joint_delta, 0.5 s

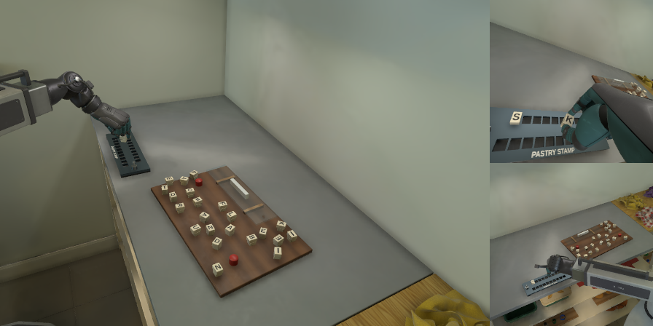R joints -25 88 43 -34 -66 82, 644 188 80, 16 15 -97, 72 -69 1, 0, tips 15 35 121, 16 68 123, 7 32 71, -8 29 65, -17 31 56. Torso joints 631. Base. Camera 218 -823 654, 60 59 -54, 72 -69 6

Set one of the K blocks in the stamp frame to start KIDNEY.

R469476529617639265499t502511496i502487497m500500500r500500498l501500501
